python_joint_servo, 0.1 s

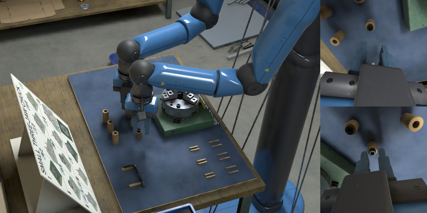R joints -18 9 85 0 -94 -42, 470 -85 52, 0 0 -100, 87 -50 0, 22. L joints -20 11 88 0 -99 -100, 479 69 85, 0 0 -100, -87 50 0, 28. Torso joints 828. Base. Camera 892 1208 1250, -29 -69 -66, -93 35 4
right.servo_j([-0.322, 0.152, 1.491, 0.002, -1.643, -0.725])
right.gripper.move(0.022)
left.servo_j([-0.353, 0.194, 1.539, 0.001, -1.734, -1.737])
left.gripper.move(0.028)
torso.move(0.828)
base.move(0.000, 0.000, 0.000)

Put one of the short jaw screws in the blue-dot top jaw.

right.gripper.move(0.003)
left.servo_j([-0.353, 0.194, 1.538, 0.001, -1.734, -1.740])
left.gripper.move(0.024)
